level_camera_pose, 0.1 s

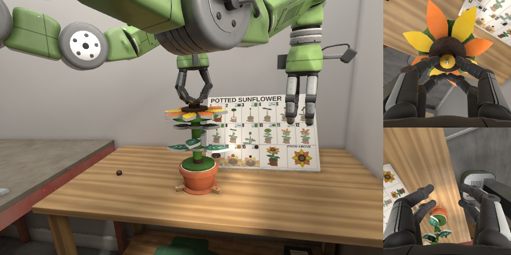R 239 123 505, 0 100 0, -48 0 -88, 49, tips 18 -33 147, 18 32 147, -18 32 146, -18 -32 147. L 3 100 697, 0 100 -1, 98 0 18, 26, tips 19 21 147, 18 -21 147, -18 -7 142, -18 8 142. Base. Camera 402, -2 26 97, 100 7 0
R560531376500600500452500412049t500500500i500500500m500500500r500500500 L501525424500600499598500518026t500500500i500500500m500500500r500500500 B500500500

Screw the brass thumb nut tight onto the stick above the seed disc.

Ri500501500 L503525425500600500577500564031t500504500i500496500m500495501r500505501
